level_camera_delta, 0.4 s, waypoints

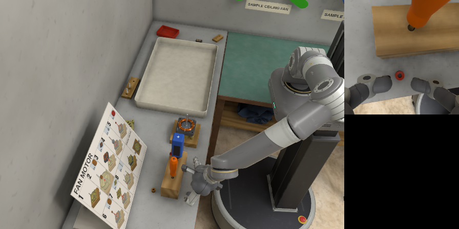R 112 1213 702, -34 92 21, 37 -8 93, 28, tips 0 -27 158, 30 124 157, 0 25 160, -30 125 156. Camera 1255, 2 74 67, 100 -3 0

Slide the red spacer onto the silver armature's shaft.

R493538503500500500501t500500500i500500500m500500500r500501499
